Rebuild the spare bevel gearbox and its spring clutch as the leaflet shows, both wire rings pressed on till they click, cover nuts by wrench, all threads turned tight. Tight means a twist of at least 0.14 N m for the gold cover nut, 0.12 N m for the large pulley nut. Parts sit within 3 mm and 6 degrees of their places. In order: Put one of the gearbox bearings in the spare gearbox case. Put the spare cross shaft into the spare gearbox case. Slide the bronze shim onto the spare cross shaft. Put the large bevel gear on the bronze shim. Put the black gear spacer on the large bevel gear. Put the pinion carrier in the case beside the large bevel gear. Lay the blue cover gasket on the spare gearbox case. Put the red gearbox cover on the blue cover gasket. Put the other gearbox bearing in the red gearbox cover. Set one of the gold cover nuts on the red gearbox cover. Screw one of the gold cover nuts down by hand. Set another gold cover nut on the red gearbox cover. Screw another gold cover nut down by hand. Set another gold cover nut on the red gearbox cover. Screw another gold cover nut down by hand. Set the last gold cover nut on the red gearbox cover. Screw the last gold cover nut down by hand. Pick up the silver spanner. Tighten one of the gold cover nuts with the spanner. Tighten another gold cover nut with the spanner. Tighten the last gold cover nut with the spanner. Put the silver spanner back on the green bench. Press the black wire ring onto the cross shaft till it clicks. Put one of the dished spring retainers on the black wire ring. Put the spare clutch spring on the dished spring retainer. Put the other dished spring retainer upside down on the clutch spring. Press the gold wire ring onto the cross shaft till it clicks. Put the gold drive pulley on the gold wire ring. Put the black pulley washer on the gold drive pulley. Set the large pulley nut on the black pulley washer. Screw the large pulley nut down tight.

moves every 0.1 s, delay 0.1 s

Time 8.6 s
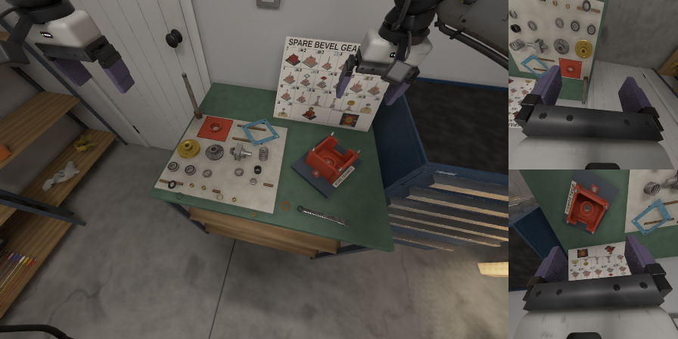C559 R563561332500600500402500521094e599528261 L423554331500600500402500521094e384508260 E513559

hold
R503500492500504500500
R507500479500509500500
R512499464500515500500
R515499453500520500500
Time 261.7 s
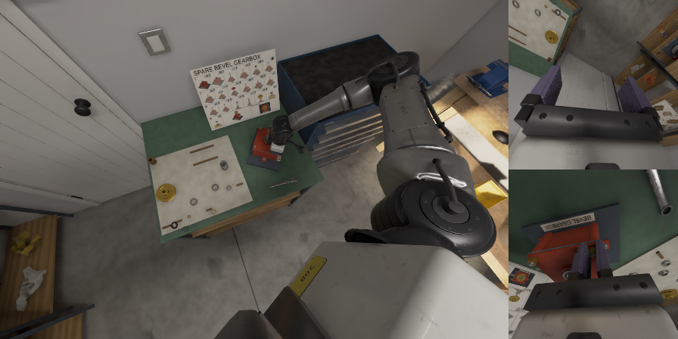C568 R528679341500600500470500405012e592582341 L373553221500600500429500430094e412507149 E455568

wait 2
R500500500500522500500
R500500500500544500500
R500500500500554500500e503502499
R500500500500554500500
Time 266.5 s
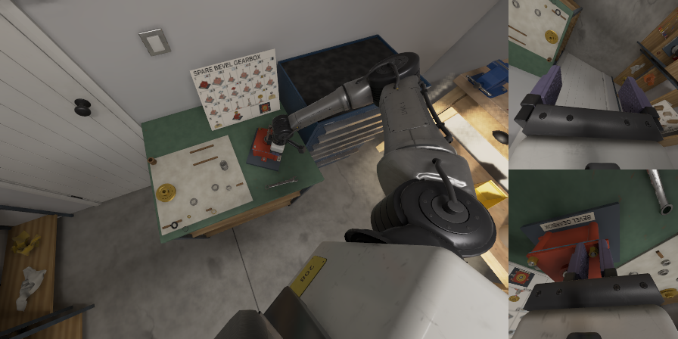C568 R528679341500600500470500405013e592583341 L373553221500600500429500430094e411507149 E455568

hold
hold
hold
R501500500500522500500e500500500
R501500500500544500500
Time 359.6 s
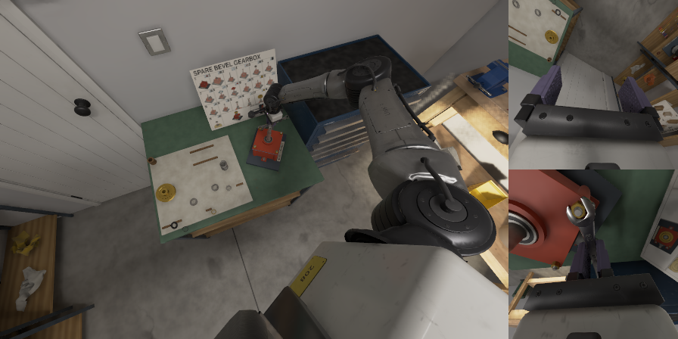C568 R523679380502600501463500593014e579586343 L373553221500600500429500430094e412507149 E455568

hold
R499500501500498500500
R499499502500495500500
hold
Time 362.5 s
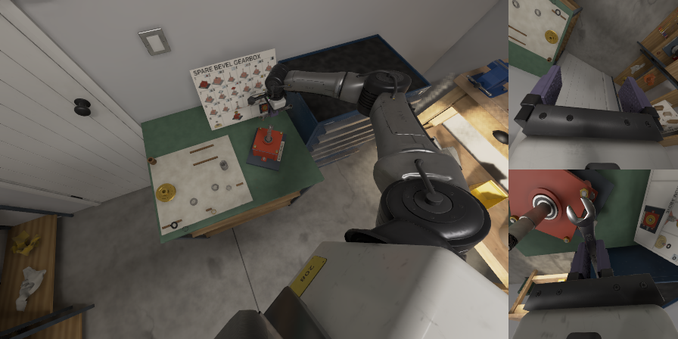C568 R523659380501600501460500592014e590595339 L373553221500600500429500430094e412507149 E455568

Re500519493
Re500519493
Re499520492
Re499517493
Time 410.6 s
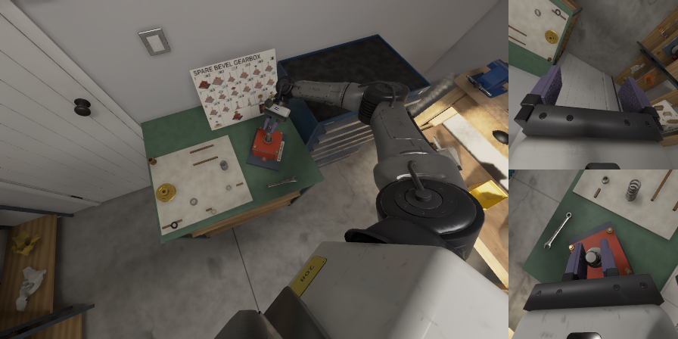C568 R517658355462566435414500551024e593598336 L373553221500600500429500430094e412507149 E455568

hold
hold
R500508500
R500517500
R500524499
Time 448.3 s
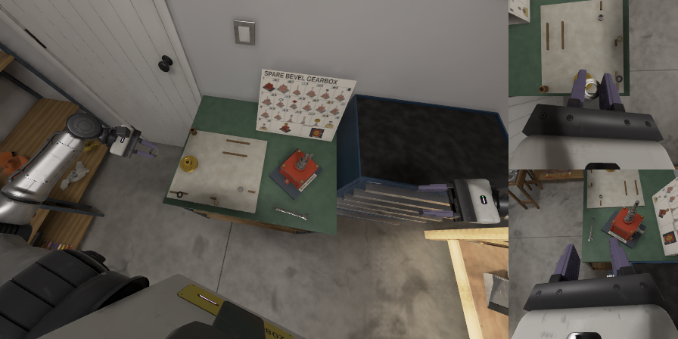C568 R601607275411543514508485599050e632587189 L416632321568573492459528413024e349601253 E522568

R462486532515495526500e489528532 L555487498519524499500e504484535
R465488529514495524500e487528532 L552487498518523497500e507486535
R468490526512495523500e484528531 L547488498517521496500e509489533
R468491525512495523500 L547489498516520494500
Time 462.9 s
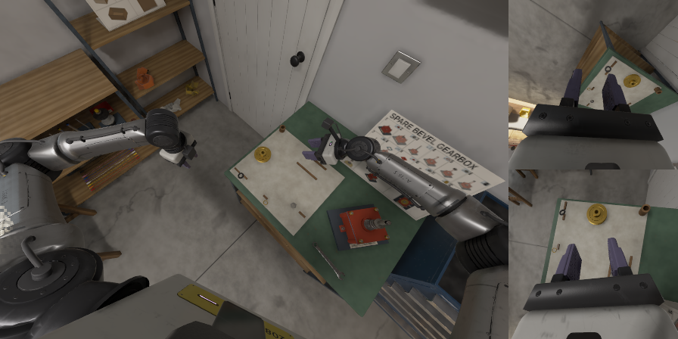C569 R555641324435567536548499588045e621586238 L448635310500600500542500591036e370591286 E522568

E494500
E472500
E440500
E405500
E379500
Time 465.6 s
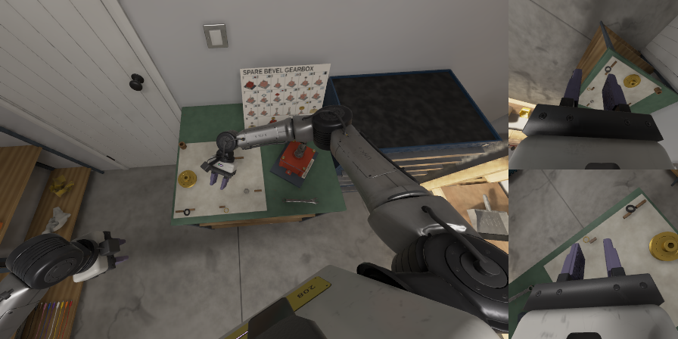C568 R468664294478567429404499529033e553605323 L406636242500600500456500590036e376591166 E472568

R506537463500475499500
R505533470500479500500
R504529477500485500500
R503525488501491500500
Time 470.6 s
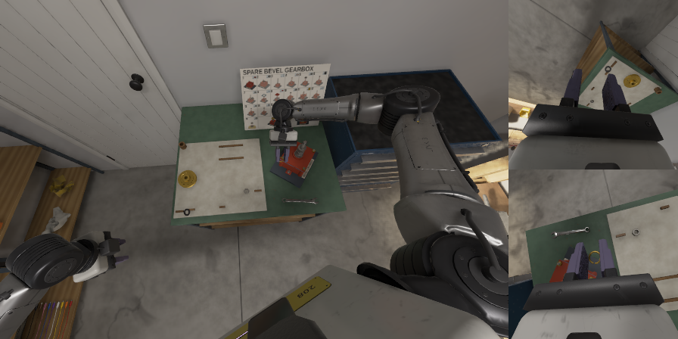C568 R533648324500567426400499500021e602585325 L406636242500600500456500590036e376591166 E472568

R542484531500502500500
R539487529e516488495
R533491525
R521503515500500499500
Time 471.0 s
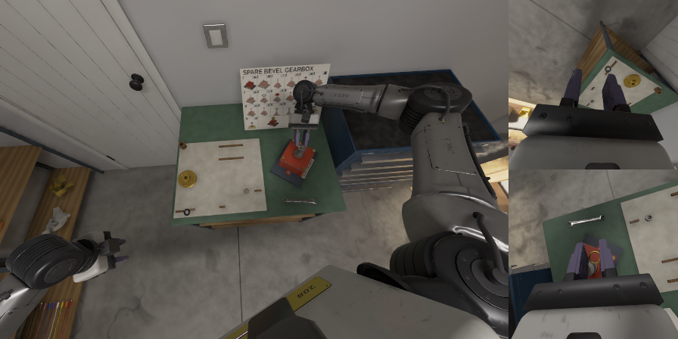C568 R550641337498567426400499502021e610580322 L406636242500600500456500590036e376591166 E472568

R510513507
R502513501
hold
hold
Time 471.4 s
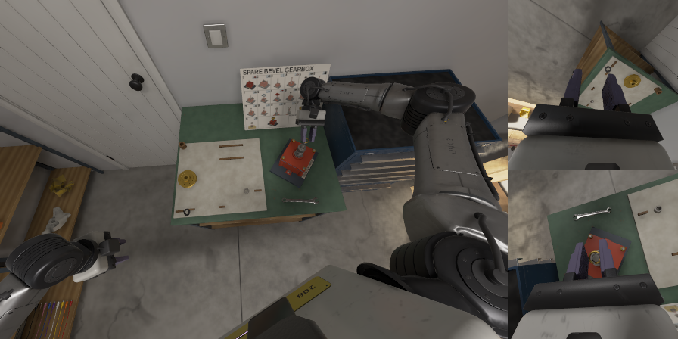C568 R554645340499567426400500502021e609582322 L406636242500600500456500590036e376591166 E472568

hold
hold
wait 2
R500502501499500501500
R500505501
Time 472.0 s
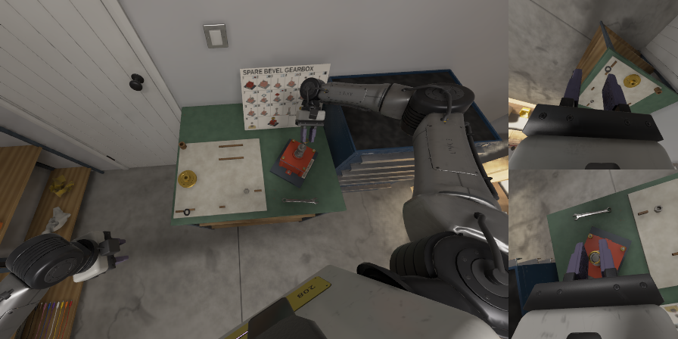C568 R554645340498567425400500502021e609582322 L406636242500600500456500590036e376591166 E472568

R500507501
R500506500
R500504500
hold
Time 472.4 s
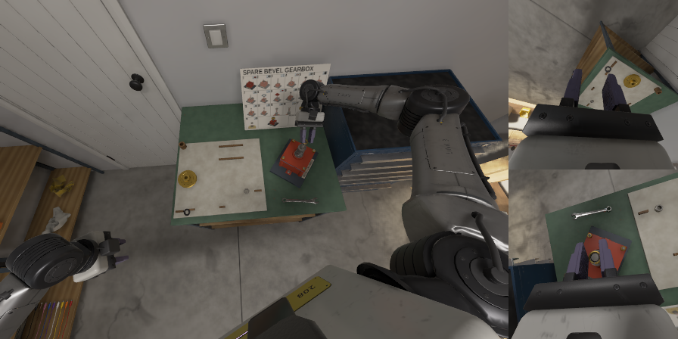C568 R554647340498566425400500502021e608583323 L406636242500600500456500590036e376591166 E472568

hold
hold
R500512500
R500523500
R500525499
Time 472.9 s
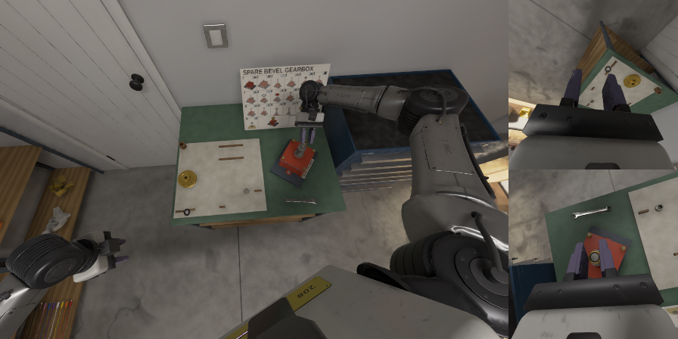C568 R554651340498566425400499502021e607586323 L406636242500600500456500590036e376591166 E472568

R500518500
R500513501
R500511500
R500510500
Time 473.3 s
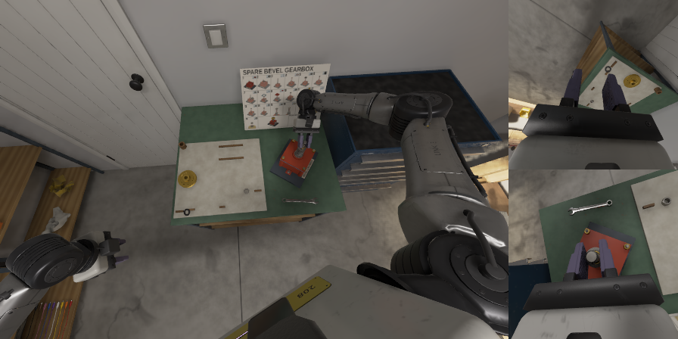C568 R554658340498566425400500502021e605589323 L406636242500600500456500590036e376591166 E472568

R500511499
R500511497
hold
hold
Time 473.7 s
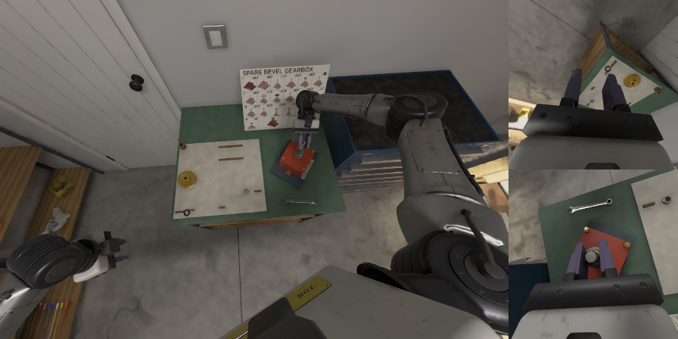C568 R554658341498566424400500502021e604589323 L406636242500600500456500590036e376591166 E472568

R501508496
R501506496
R500503497
R500500497
R500497498
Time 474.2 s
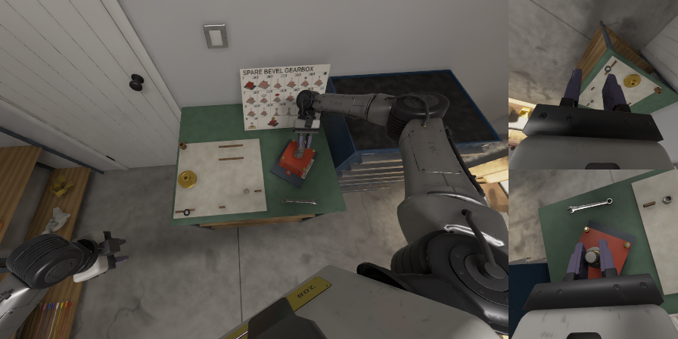C568 R554658340498566425400500502021e605589323 L406636242500600500456500590036e376591166 E472568

R500495499
R500496500
hold
hold
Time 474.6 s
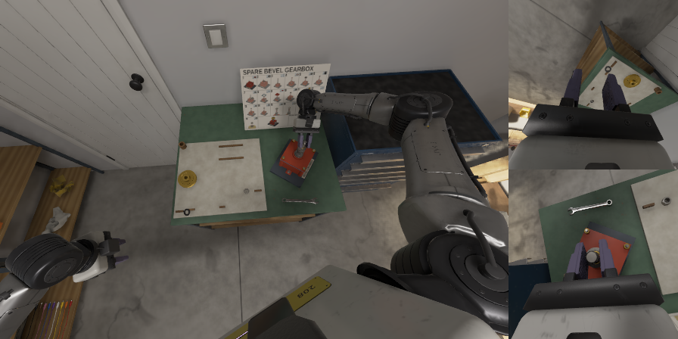C568 R554656340498566425400499502021e606588323 L406636242500600500456500590036e376591166 E472568

hold
hold
R500500500
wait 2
R500487500
R500475500e507487500
R500471501e509484499
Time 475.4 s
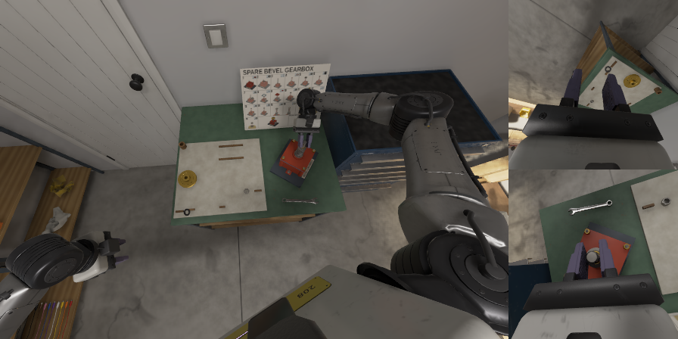C568 R554653340498566425400500502021e607585323 L406636242500600500456500590036e376591166 E472568

R500475500e507488499
R500485499e505493499
R500494500
hold
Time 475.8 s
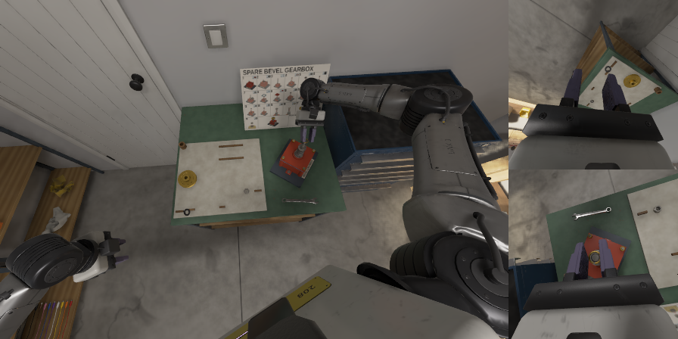C568 R554645340498567425400499502021e609582322 L406636242500600500456500590036e376591166 E472568

hold
hold
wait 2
R500503500499500500500
R500506500
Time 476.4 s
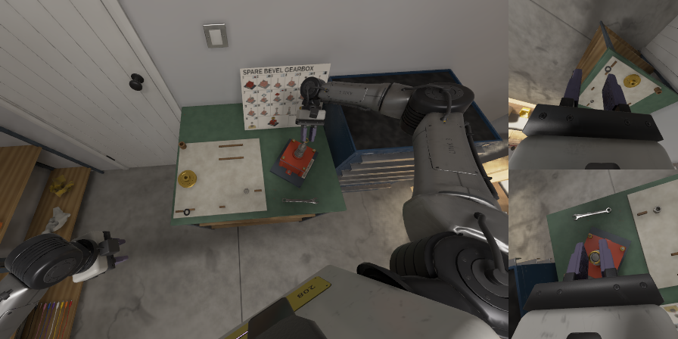C568 R554645340498566425400499502021e609582323 L406636242500600500456500590036e376591166 E472568

R500508499499500500500
R500508499
hold
hold
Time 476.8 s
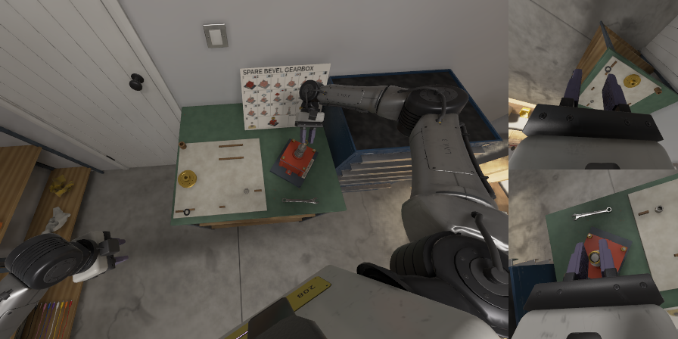C568 R554648340498565424400499502021e608583323 L406636242500600500456500590036e376591166 E472568

hold
R500512500
R500524500
R500525500
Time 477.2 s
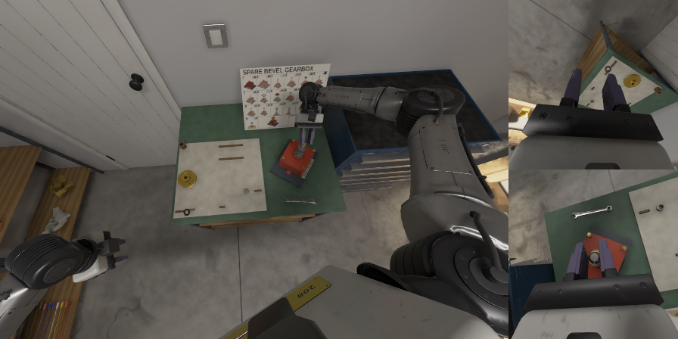C568 R554652340498565424400500502021e606586323 L406636242500600500456500590036e376591166 E472568

R500518500
R500512500
R500510500
R500510500
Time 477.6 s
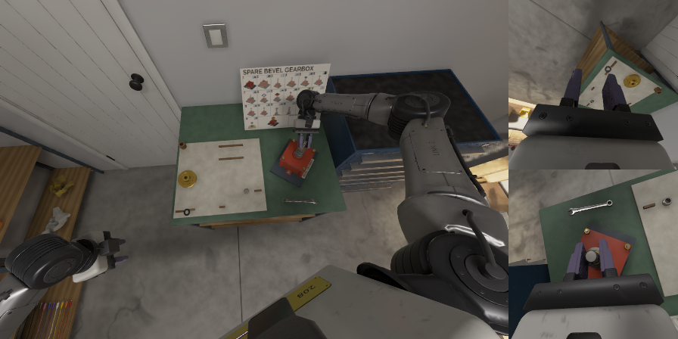C568 R554658340498565424400500502021e604589323 L406636242500600500456500590036e376591166 E472568

R500513499
hold
R500513496
hold
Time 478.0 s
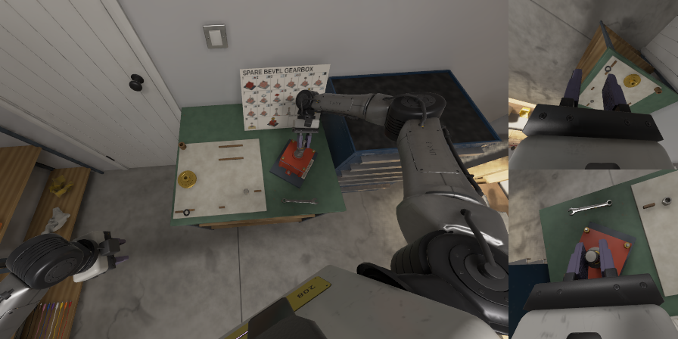C568 R554658341499564424400500502021e603589323 L406636242500600500456500590036e376591166 E472568

hold
R500510496
R500507496
R500504496
R500501497
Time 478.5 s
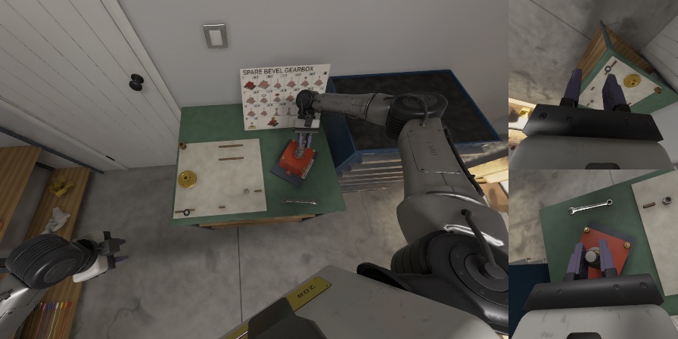C568 R554658341499565424400500502021e604589323 L406636242500600500456500590036e376591166 E472568

R500498497
R500496498
hold
hold
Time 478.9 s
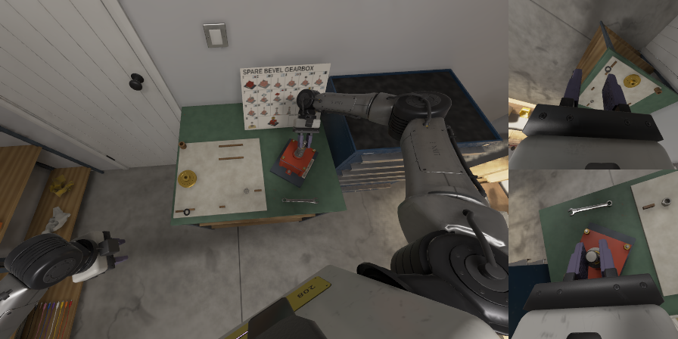C568 R554656340498566424400499502021e605588323 L406635242500600500456500590036e376591166 E472568

hold
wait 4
R500503500
R500505500500500500510
R500504500500500500508
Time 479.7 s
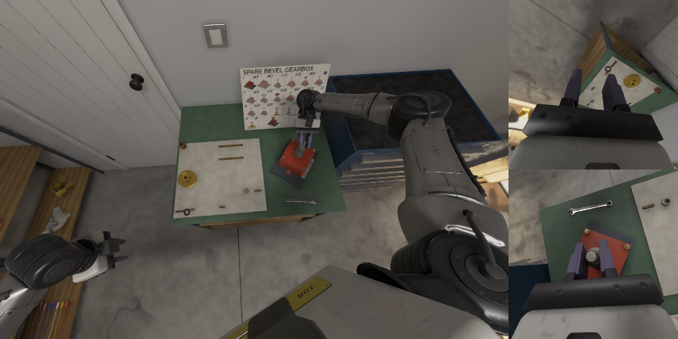C568 R554657340498565424400500502021e605589323 L406636242500600500456500590036e376591166 E472568

hold
hold
hold
hold
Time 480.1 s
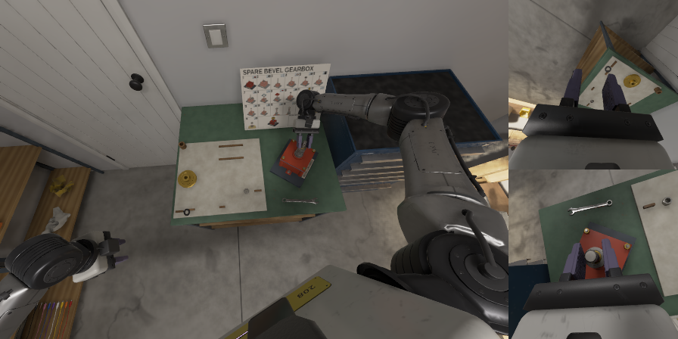C568 R554658340498565424400500502029e605589323 L406636242500600500456500590036e376591166 E472568

hold
R500500500
R500500500500500500486
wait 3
R500500500500500500492
hold
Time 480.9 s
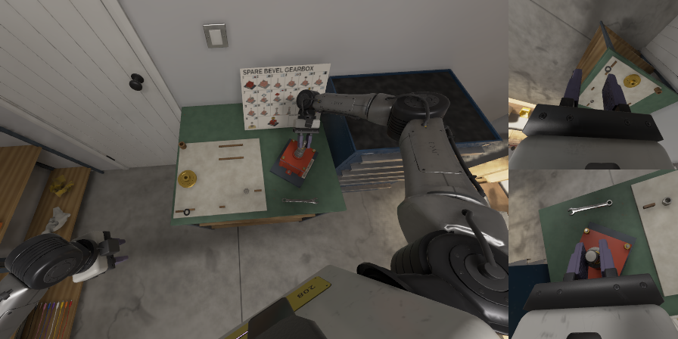C568 R554657340498565424400500502021e605589323 L406636242500600500456500590036e376591166 E472568

hold
R500486500
R500473500e508485500
R501468500e510483499
R500473500e508486499
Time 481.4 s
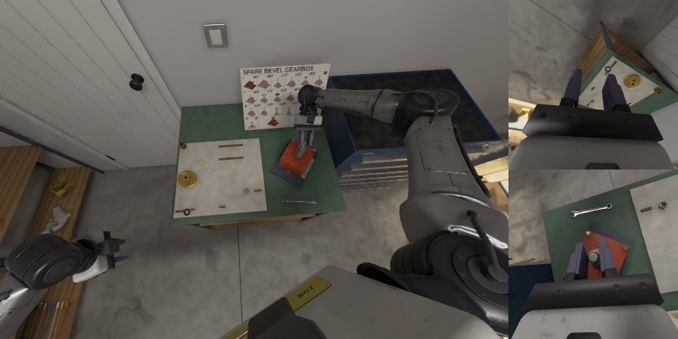C568 R554649340498566425400500502021e608584323 L406636242500600500456500590036e376591166 E472568

R500484500
R500494500
hold
hold
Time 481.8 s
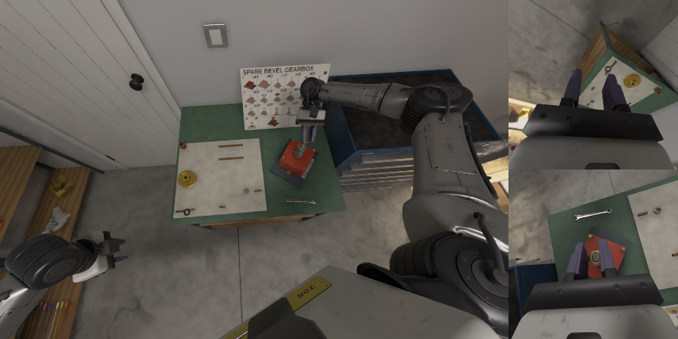C568 R554645340498565424400500502021e609582323 L406636242500600500456500590036e376591166 E472568

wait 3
R500502500
R500505500500500501500
R499507500
R499507500
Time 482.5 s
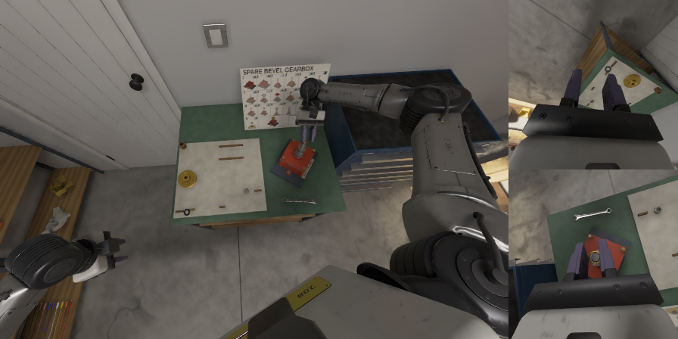C568 R554646340498565424400499502021e608583323 L406636242500600500456500590036e376591166 E472568

hold
hold
hold
R500513500
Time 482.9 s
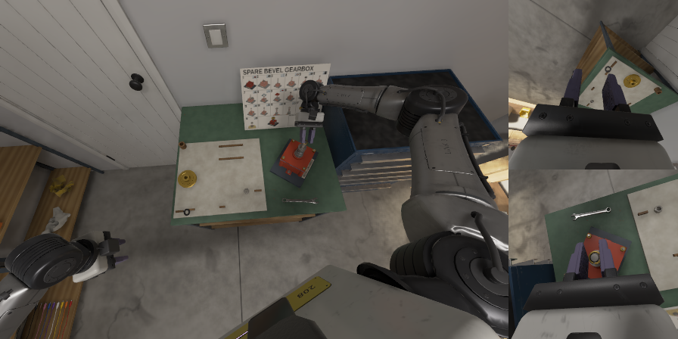C568 R554647340498565424400499502021e608583323 L406636242500600500456500590036e376591166 E472568

R500524500
R500525499
R500518500
R501513500
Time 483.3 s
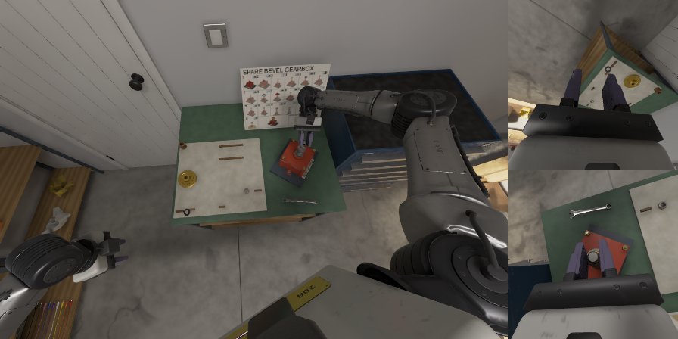C568 R554655340498565424400499502021e605588323 L406636242500600500456500590036e376591166 E472568

R500510500
R500510500
R500513499
hold
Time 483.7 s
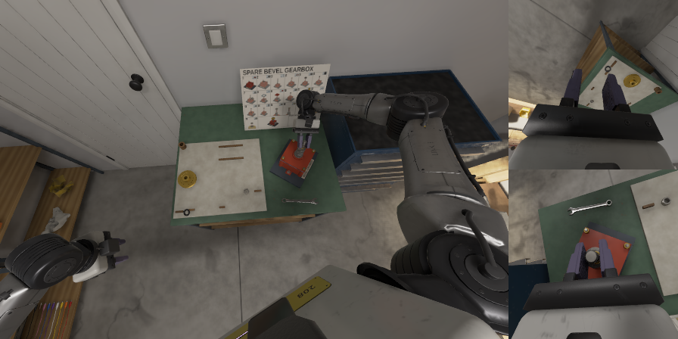C568 R554658341498565424400499502021e604589323 L406636242500600500456500590036e376591166 E472568

hold
hold
hold
R500511496
R500508496
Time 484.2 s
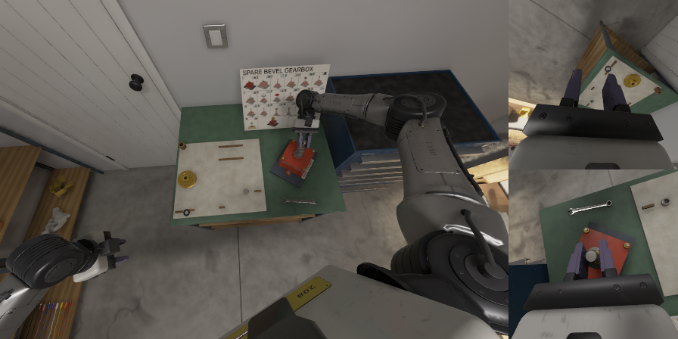C568 R554658341498564423400499502021e603589323 L406636242500600500456500590036e376591166 E472568

R500505496
R500502497
R500499497
R500496498
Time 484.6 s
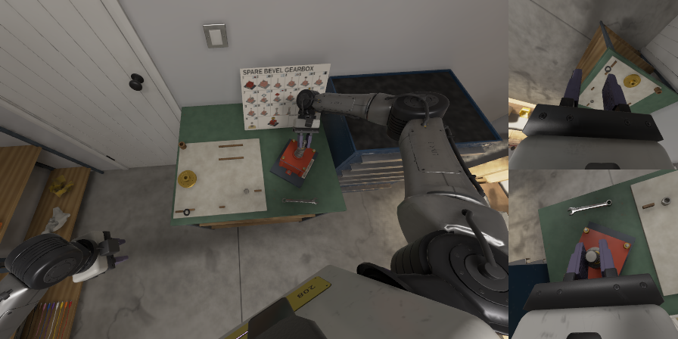C568 R554657340498565424400499502021e605589323 L406636242500600500456500590036e376591166 E472568

hold
hold
hold
hold
hold
